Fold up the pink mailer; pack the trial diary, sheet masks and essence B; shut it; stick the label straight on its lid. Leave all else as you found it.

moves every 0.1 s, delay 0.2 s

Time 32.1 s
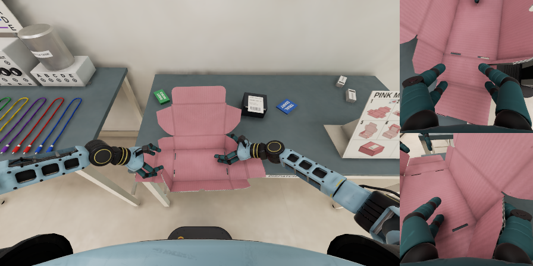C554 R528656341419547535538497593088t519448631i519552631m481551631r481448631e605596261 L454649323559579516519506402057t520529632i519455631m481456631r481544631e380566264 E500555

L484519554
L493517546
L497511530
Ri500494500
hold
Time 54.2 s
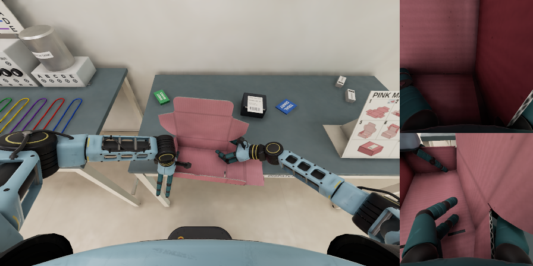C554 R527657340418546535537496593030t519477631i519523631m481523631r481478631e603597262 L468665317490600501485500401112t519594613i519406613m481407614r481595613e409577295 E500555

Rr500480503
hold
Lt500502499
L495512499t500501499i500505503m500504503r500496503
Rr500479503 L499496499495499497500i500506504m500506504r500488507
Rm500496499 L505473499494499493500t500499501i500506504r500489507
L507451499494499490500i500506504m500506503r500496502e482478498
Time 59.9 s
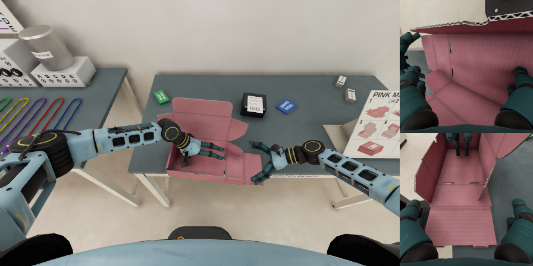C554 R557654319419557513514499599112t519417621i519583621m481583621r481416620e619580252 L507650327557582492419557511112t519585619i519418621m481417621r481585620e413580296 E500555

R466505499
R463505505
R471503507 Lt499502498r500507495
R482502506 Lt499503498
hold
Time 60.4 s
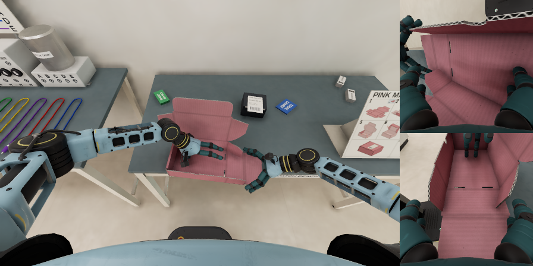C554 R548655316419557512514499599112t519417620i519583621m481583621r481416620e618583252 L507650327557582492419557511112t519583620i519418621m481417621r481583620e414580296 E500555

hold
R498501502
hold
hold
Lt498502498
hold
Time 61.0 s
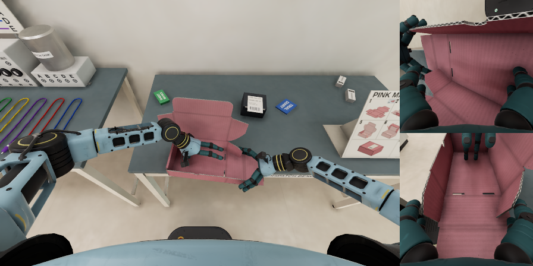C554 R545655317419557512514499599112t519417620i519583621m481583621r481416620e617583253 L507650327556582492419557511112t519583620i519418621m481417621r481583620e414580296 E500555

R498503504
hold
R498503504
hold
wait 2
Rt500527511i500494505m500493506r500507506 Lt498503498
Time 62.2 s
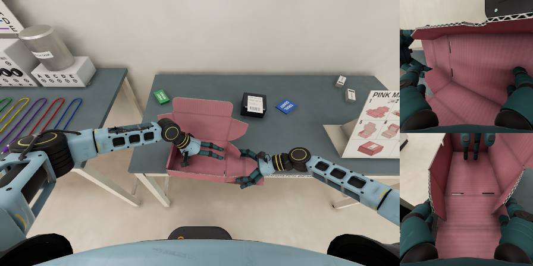C554 R545656317419557512514499599097t519454633i519567629m481567630r481433629e617584253 L507650327557582492419557511112t519583620i519418621m481417621r481583620e414580296 E500555

Rt500516496i500483505m500492502r500509502
Rt500500496i500483503m500492501r500507501
Rt500486497m500493501r500507501
Rt500477498m500494500r500506500
Rt500470498m500494500r500506500
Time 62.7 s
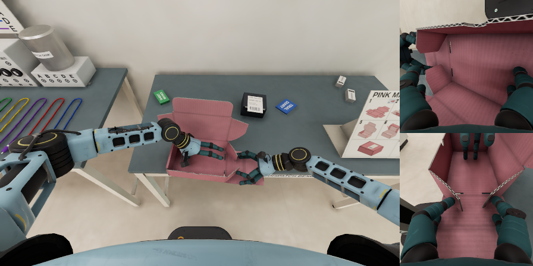C554 R545656318419557512514499599065t519468629i519549634m481557632r481443632e617584253 L507650327556582492419557511112t519584620i519418621m481417621r481583620e413580296 E500555

hold
Rt500503502m500494499r500506499 Lt498502499r500507496
Rt500512503m500494499r500506499
R497501503
R492500508t500510502
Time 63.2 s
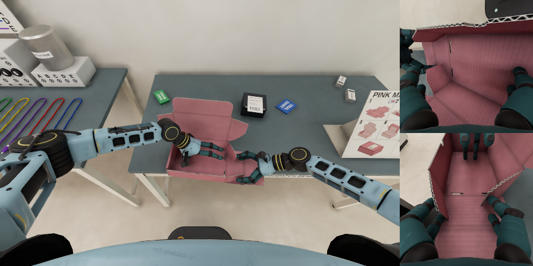C554 R545656318419557512514499599081t519449630i519546634m481548631r481452631e617584253 L507650327557582492419557511112t518585620i519418621m481417621r481584620e413580296 E500555

R485499513t500510501 Lt499500500r500505496
R479498515t500510501
R474498513t500506500e492505514
R471497510t500499500 Lt499499501r500504497
R470497508t500492499
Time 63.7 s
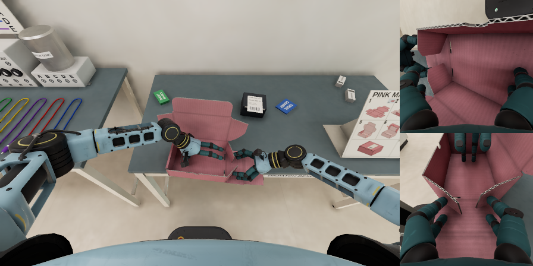C554 R540655321419557512514499599066t518461632i519544634m481546631r481455631e614586256 L507650327557582492419557511112t518585619i519418621m481417621r481584620e413580296 E500555

R476498506 Lt500498501r500504497
Lr500504497
hold
hold
hold
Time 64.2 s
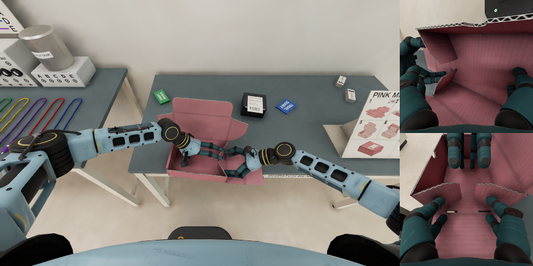C554 R533654323419557512514499599073t518454631i519544634m481546631r481455631e613587259 L507651327556582492418557511112t518583620i519418621m481417621r481583620e414580296 E500555

hold
Rt501500500 L504516496496500497500
Rt500501500 L507519495497500503500
Rt500499500 L510523494497501509500t501500500e523502509
Rt499500500 L511525494498502511500
L510526494498501512500
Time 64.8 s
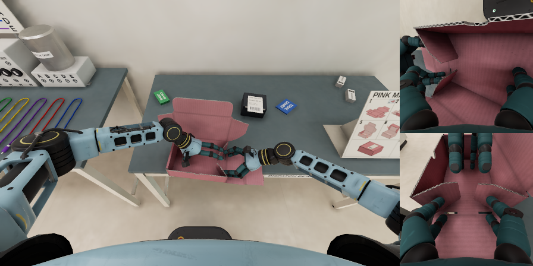C554 R533654322419557512514499599073t518455631i519543635m481546631r481455631e613587259 L508652327551586493415551511112t518583620i519418621m481417621r481583620e418579298 E500555

R502500500 L508526494499501513500
R522499498t500499500 L507526494499500513500t501498501
R543497494500501498500t501499500 L506526495499500512500r500501499
R554496484502504494500i500502500 L504521495499500507500
R552496475505507489500t501498500i500504498m500502500r500498500 Lt501497502r500499500
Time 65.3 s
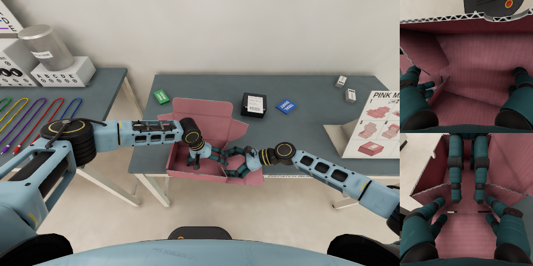C555 R536654322419557512514499599072t518455631i519543635m481546631r481455631e615585256 L511658325526596494404527513112t518585620i519418621m481417620r481586619e432576302 E500555

R539497467507510484500
R527497464508511481500t500499500i500502497m500501500 Lt501496502r500498501
R517497465508511481500 Lr500497501
R512497469508510483500 Lt501495503i500498500r500496502
R508497472507510486500i500501499 Li500498499r500495502
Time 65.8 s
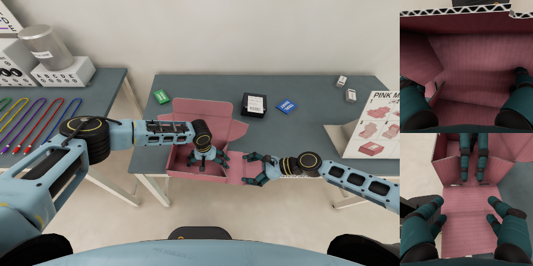C554 R553654311432569524524489597077t519453631i519546632m481547631r481453631e625569246 L511660325517598495402517514112t519585619i519418621m481416620r481587618e436576303 E500555

R506498475507509488500 Lm500501501
R503500476507508489500 Lt501495503r500495503
R502501478508508489500 Li500501501r500494503
R500506476509508489500 Lm500502501
R496513474513510489500e497517481 Lt500494503r500493503
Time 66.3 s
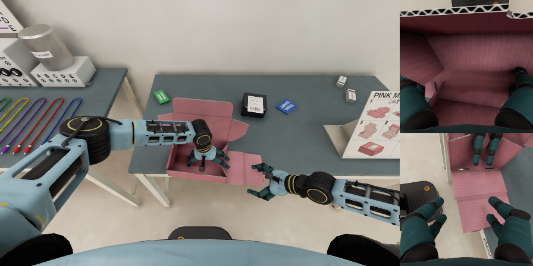C554 R557654300452579539532475591078t519453631i519547631m481547631r481453631e627560241 L511660325516599495402517514112t519584620i519415620m481416620r481586619e436576303 E500555

R492521471517511489500e492533473 Li500502501
R488527469521513490500e486547462 L501511496r500492503
R488532469522513490500 Li500502501r500492503
R488540473520512491500
R490546483516509492500 Lt501496502
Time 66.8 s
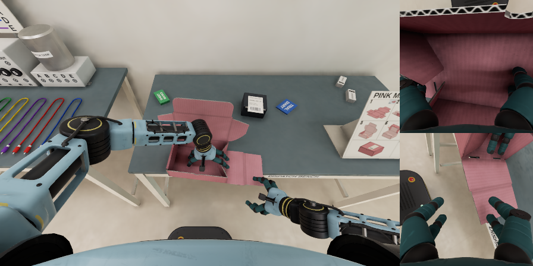C554 R556661290468576557538455581078t519453631i519547631m481547631r481453631e624572232 L511660325516599495402516514112t518583620i519417620m481418621r481584620e437576303 E500555

R494546504 Lm500499500r500493503
R498533520505502498500
R499505526502501502500 Lr500492503
R495478521500502506500
R486460514499503509500 Lt501497502m500501500
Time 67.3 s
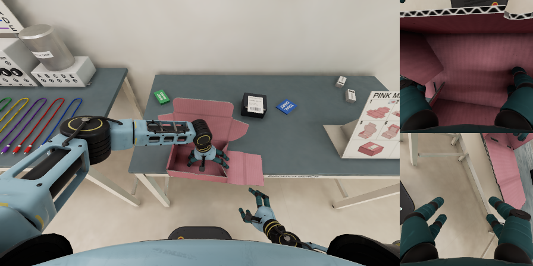C554 R554676290480566572541439568078t519453631i519547631m481547631r481453631e614588223 L511660326516599496402516514112t518582621i519417620m481416620r481584620e437576303 E500555

R477453510498506510500
R470452510497510509500e502500505 Lr500492504
R467456511497513505500i500504500e493512503 L501509496497499489500
R470465511496513501500i500505500 L499503496496499482500i500501500r500491504
R474473511497512498500i500506500 L496498497495498474500
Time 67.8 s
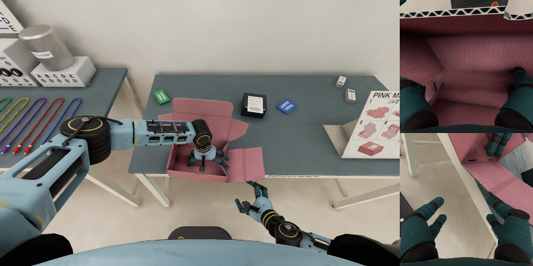C554 R547661294479565573553445565074t519453631i519543631m481547631r481453631e616586225 L511660326516599496402516514112t518583620i519417620m481417620r481584620e437576303 E500555

R477479510496511496500i500507499 L493494497494498469500
R478482510497511495500 L490493498493498466500r500490505
R478483511496511494500i500504499 L489493499492498466500r500490505
R478485512496512492500i500502500 L488493500491498465500i500499500
R478486514495512491500 L487494500490498465500t501498501i500498499
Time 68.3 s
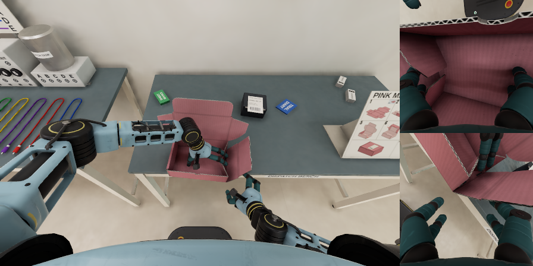C554 R538652298493569572561446558080t519453631i519549631m481547631r481453631e606597224 L510655326538592493409539513112t519582621i519419621m481418621r481584620e422578300 E500555

R480489513495511491500i500500501 L486495501489498465500
R486492510i500498500 L485496501489498465500t500502499
Ri500498500 L486497502488498465500t499503499
Ri500497500 L487497502488498466500t499503498r500497502e491531470
L489499501489498469500t499503498r500500501
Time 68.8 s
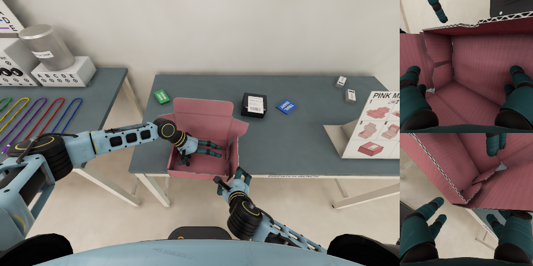C554 R532647303510572568563442552080t519453631i519549631m481547631r481453631e592608226 L505648328570571488429571505112t519580622i519417620m481418621r481577623e411584290 E500555

Ri500498500 L494502500491499476500t499504497r500502500
Ri500498500 Lr500504499
Lt499505497r500506498
R501501501i500498500 Lr500508497
Ri500498501 Lt499506497r500509496
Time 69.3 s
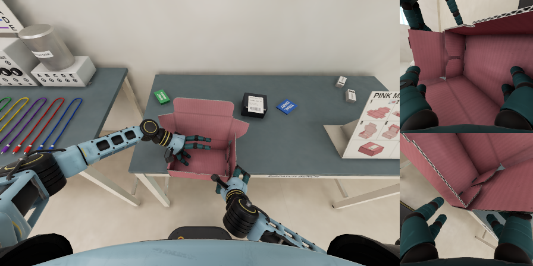C554 R532647303510572568563442552079t519453631i519548631m481547631r481453631e592609226 L501645329584553485446584498112t519580622i519417620m481418621r481575624e408588285 E500555

Lt499505497r500510496
Ri500498501 Lt500505497r500511495
Lt500505496r500512494
R502501500i500497500 Lr500513492
R503501500 Lr500514491
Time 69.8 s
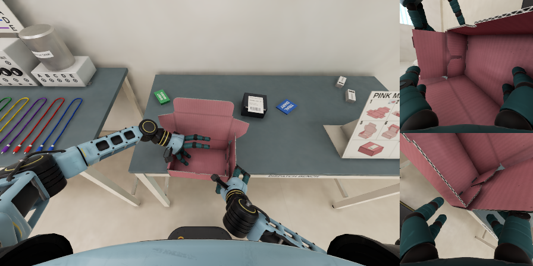C554 R532647303510572568563442552079t519453631i519548631m481547631r481453631e592609227 L501644330584552485447585498112t518584620i519417620m481418621r481577625e408588285 E500555

Lr500515490
Lr500516489
Lt500502498r500517488
Lr500517486
Lt500501499r500518485
Ri500499500 Lt501500500r500519484
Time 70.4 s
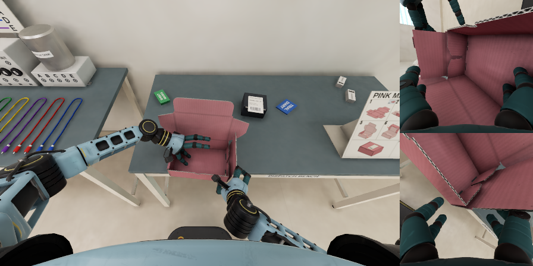C554 R532647303510572568563442552077t519453631i519546631m481547631r481453631e592608226 L501644330584552485447585498112t518584620i519417620m481418621r481578625e408588285 E500555

R500501503501497503500 Lr500520484
R500501505503491507500 Lr500521484
R499502507506486511500 Lr500521484
R499502508507483514500 Lr500522483
R498502508508482515500 Lt499500500r500522480
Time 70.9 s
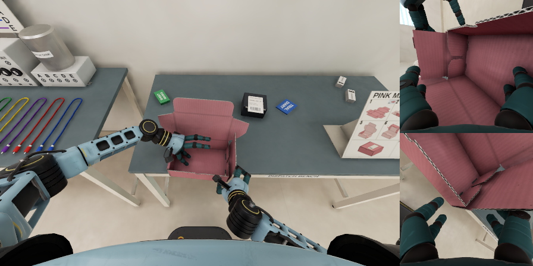C554 R532647304502571571563444554077t519453631i519546631m481547631r481453631e597606227 L501644330584552485448585498112t519584620i519417620m481418621r481579624e408588285 E500555

R499502508508481516500 Lr500523478
R498502508508481516500i500500499 Lr500523477
R498503508508481516500i500501500e529472509 Lr500522476
R493504509504481513500 Lr500522475
R485505510499482510500 Lr500521475
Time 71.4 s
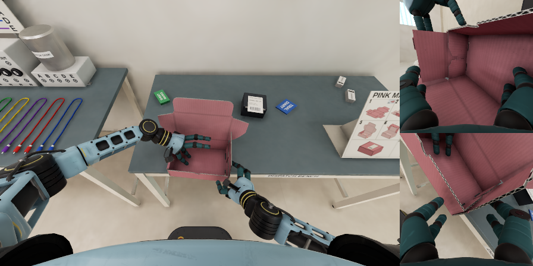C554 R530647307468558575559450563077t519453631i519547631m481547631r481453631e609595228 L501644330584552485447585499112t518584620i519417620m481418621r481581624e407588285 E500555

R484504510494485502500 Lr500518477
R487503510490488493500 Lr500515479
R493503509488490485500i500497501 Lr500512481
R497504508486491480500i500495501 Lr500512482
R499504506486492478500i500494501
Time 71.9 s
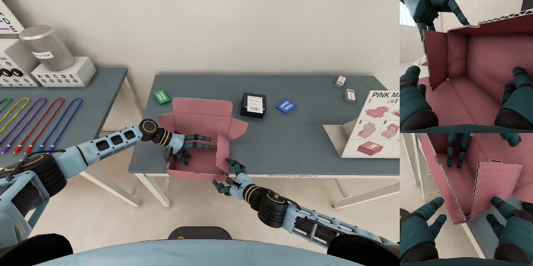C554 R526648309457562566548454575082t519453631i519551630m481547631r481453631e613592239 L501644330584552485447585499112t518584620i519417620m481418621r481582624e407588286 E500555

R501504505485492478500i500493501 L502512497
R501504504485493478500 Lr500515486
R501503503484494478500i500494501 Lt501503499r500513494
R501502503483495479500 Lt501504498r500512496
R501502502483496479500i500495501e475513536 Lt502505497
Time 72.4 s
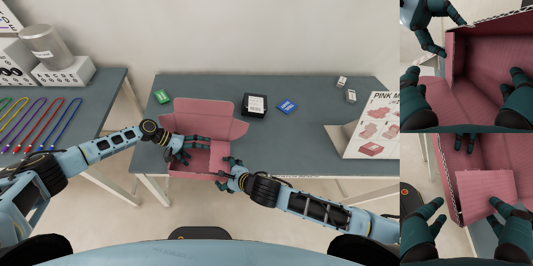C554 R527649310472582550530458586078t519453631i519547631m481547631r481453631e611594250 L500645329584552483447585497112t517580622i519417620m481418621r481573624e408588285 E500555

R501502503482496479500 Lr500510496
R501502503482496479500i500496501 Lt502504497r500512494
R502503503481496481500 Lr500513493
R502506504479497484500 Lt501504497r500514492
R503509504477497489500 Lr500515491
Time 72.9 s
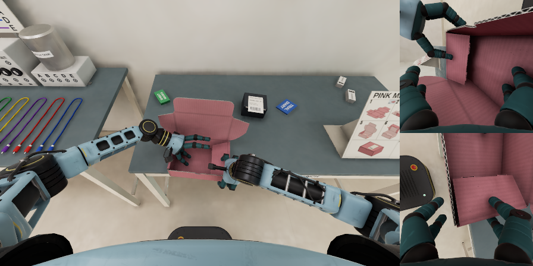C554 R528649311495596528515473595078t519453631i519547631m481547631r481453631e602598263 L501644330584551484448585498112t519583620i519417620m481418621r481576624e408588285 E500555

R503512504474498495500m500500501 Lr500516490
R503511503478499498500i500496501 Lr500517489
R502508502484499500500m500500501 Lt500504498r500518488
Ri500498501 Lr500519487
Lr500520486
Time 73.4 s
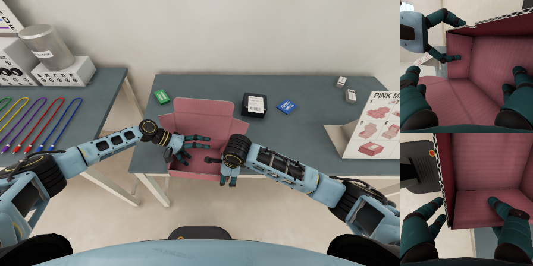C554 R529652311500600504513496599076t519453631i519545632m481547631r481453631e595599270 L501644329584551485448585498112t519584620i519417620m481418621r481577624e408588285 E500555

R501502500498500500500i500499500 Lr500520485
Ri500501500 Lr500521484
Rt500499500i500502500m500501500r500499500 Lt499501499r500521482
R501503502t500487500i500515499m500515499r500487500 Lt499500499r500522481
R501504506t500477498i500531495m500530494r500475497 Lr500523480
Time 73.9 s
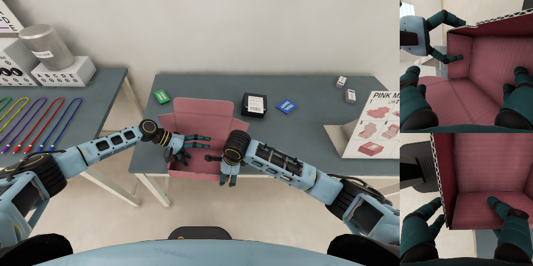C554 R529652311500600501513499599076t519453631i519545632m481547632r481453631e594599271 L501644329584551485448585498112t519586619i519417620m481418621r481578625e408588285 E500555

R501505507t500468490i500547481m500544481r500465489 Lt500498501r500524477
R501505505500500501500t500467483i500552466m500549465r500463481 Lr500525475
R500506501500500502500t500474484i500541463m500538464 Lr500524474
R499506499500500503500i500525470m500524471r500485489 Lr500524473
R498508498500500503500 Lr500522474
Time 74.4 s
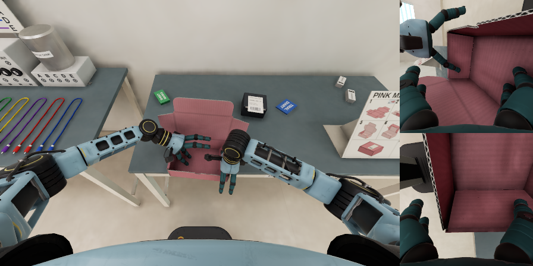C554 R529654312499600501512499599112t519408615i519598609m481600607r481411617e593600271 L501644330584551485448585498112t519583620i519417620m481418621r481580625e407588285 E500555

R497510497500500503500i500511484m500510485 Lr500520477
R497513497499500503500i500510485m500510486 Lr500517478
R497515497499500503500i500509487m500509487 Lr500514480
R497516496i500508488m500508489 Lr500514480
R497517496499499500500i500508489m500507490 Lr500514480
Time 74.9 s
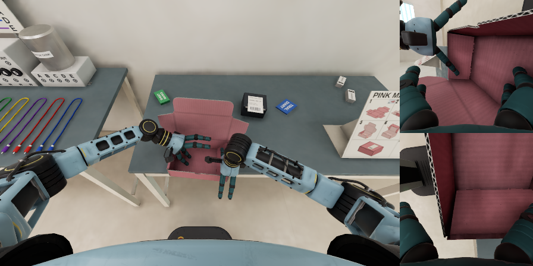C554 R528657311495600502513498599112t519405613i519600607m481600607r481408615e594600269 L501644330584552485448585498112t519583620i519417620m481418621r481580625e407588285 E500555

R500515496498499495500i500507491m500507491
R504512497497499490500i500506492m500506492 Lr500515487
R508507497496499484500i500505493m500505493 Lr500514494
R510502497495499479500i500504494m500504495 Lt500504498r500513495
R511499497495500475500i500503496m500503496 Lt500505497r500511496
